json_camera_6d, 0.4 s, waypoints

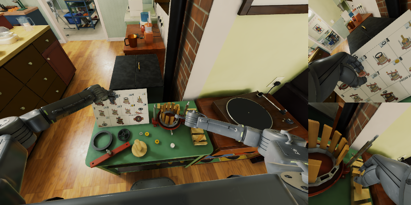R 220 112 744, -3 57 82, 48 -71 51, 0, tips 12 31 104, 13 50 105, 6 37 58, -8 35 52, -18 33 47. L -264 -12 724, 5 61 79, 16 78 -60, 20, tips 12 -23 105, 20 -55 106, 5 -56 105, -8 -33 56, -18 -33 50. Base. Head -6 52. Camera 788, 0 -62 -78
{"right": {"position": [0.220, 0.112, 0.744], "rotation": [-0.878, -0.407, 0.254, 0.479, -0.713, 0.513], "gripper": 0.000, "thumb": [0.012, 0.031, 0.104], "index": [0.013, 0.050, 0.105], "middle": [0.006, 0.037, 0.058], "ring": [-0.008, 0.035, 0.052], "little": [-0.018, 0.033, 0.047]}, "left": {"position": [-0.264, -0.012, 0.724], "rotation": [0.986, -0.158, 0.059, 0.161, 0.780, -0.605], "gripper": 0.020, "thumb": [0.012, -0.023, 0.105], "index": [0.020, -0.055, 0.106], "middle": [0.005, -0.056, 0.105], "ring": [-0.008, -0.033, 0.056], "little": [-0.018, -0.033, 0.050]}, "base": [0.000, 0.000, 0.000], "head": [-0.101, 0.900]}

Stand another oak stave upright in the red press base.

{"right": {"position": [0.236, 0.114, 0.733], "rotation": [-0.878, -0.405, 0.255, 0.478, -0.712, 0.515], "gripper": 0.000, "thumb": [0.012, 0.034, 0.104], "index": [0.013, 0.048, 0.105], "middle": [0.006, 0.037, 0.059], "ring": [-0.008, 0.034, 0.052], "little": [-0.018, 0.033, 0.047]}, "left": {"position": [-0.263, -0.013, 0.724], "rotation": [0.986, -0.158, 0.059, 0.161, 0.780, -0.604], "gripper": 0.020, "thumb": [0.012, -0.022, 0.105], "index": [0.020, -0.054, 0.106], "middle": [0.005, -0.056, 0.105], "ring": [-0.009, -0.033, 0.056], "little": [-0.017, -0.033, 0.050]}, "base": [0.000, 0.000, 0.000], "head": [-0.101, 0.900]}
